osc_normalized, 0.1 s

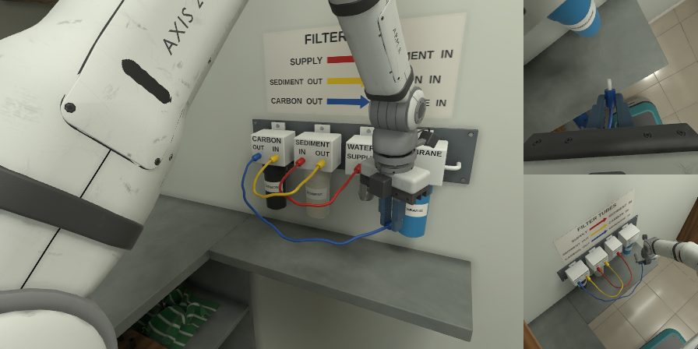R 635 -55 166, 15 1 -99, -35 -93 -6, 14. Camera 59 -200 483, 74 58 -35, 60 -80 -6

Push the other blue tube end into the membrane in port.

[0.029, 0.005, 0.066, -0.017, -0.005, 0.112, 1.00]
